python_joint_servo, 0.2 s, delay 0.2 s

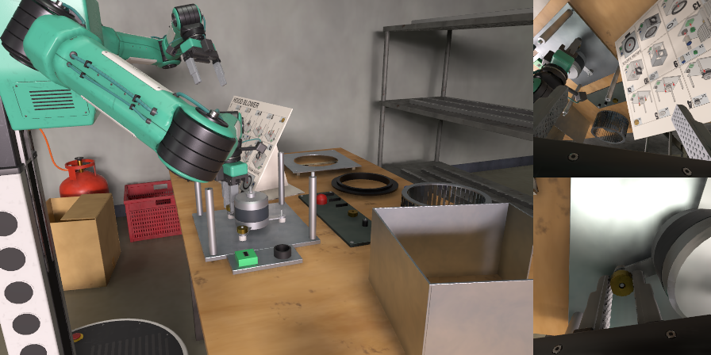R joints 54 44 -84 119 -122 85 56, 429 -163 46, 0 0 -100, 32 -95 0, 22. L joints 78 50 -65 136 85 -80 39, 438 107 343, 22 -42 -88, 73 67 -14, 110. Torso joints 711. Base. Camera 251 -1157 439, 26 92 -30, 96 -28 -3
right.servo_j([0.938, 0.772, -1.466, 2.082, -2.130, 1.492, 0.981])
right.gripper.move(0.022)
left.servo_j([1.357, 0.878, -1.133, 2.372, 1.487, -1.394, 0.672])
left.gripper.move(0.110)
torso.move(0.711)
base.move(0.000, 0.000, 0.000)

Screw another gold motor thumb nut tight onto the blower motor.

right.servo_j([0.810, 0.752, -1.314, 2.080, -2.179, 1.581, 1.810])
right.gripper.move(0.015)
left.servo_j([1.356, 0.878, -1.134, 2.372, 1.485, -1.394, 0.673])
